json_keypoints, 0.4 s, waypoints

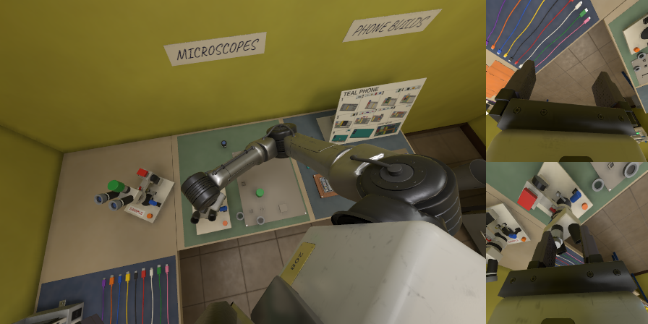R 342 -48 1039, 4 -2 -100, -97 -25 -3, 41. L 325 375 1143, 0 0 -100, 0 -100 0, 94. Base. Head -50 69. Camera 196 -43 1646, 23 -28 -93, -77 -64 0
{"right": {"points": [337.3, -45.8, 1159.1, 371.1, -40.5, 1040.1, 312.3, -56.0, 1038.3]}, "left": {"points": [325.2, 375.4, 1262.8, 325.3, 318.4, 1142.8, 325.4, 432.4, 1142.8]}, "base": [0.0, 0.0, 0.000], "head": [-0.873, 1.200]}

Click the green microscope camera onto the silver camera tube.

{"right": {"points": [277.9, -159.4, 1092.6, 303.2, -140.7, 972.8, 256.5, -179.6, 972.3]}, "left": {"points": [324.8, 375.1, 1262.4, 324.8, 318.0, 1142.4, 324.8, 432.0, 1142.3]}, "base": [0.0, 0.1, 0.000], "head": [-0.871, 1.199]}
